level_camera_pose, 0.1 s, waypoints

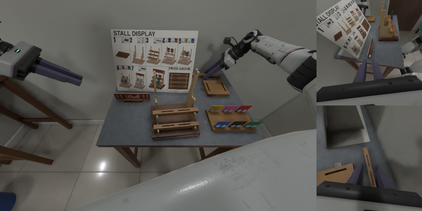R 311 415 582, -46 86 21, 40 0 91, 48. L -317 265 337, 68 70 21, 30 0 -95, 20. Base. Head -17 52. Camera 1237, 0 79 62, 100 0 0
R578604396454586521540500591048 L421566334568570521530500405020 B500500500 E500500

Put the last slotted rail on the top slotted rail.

R578604396454586520540500592008 L421566334568570522531500405020 E501497
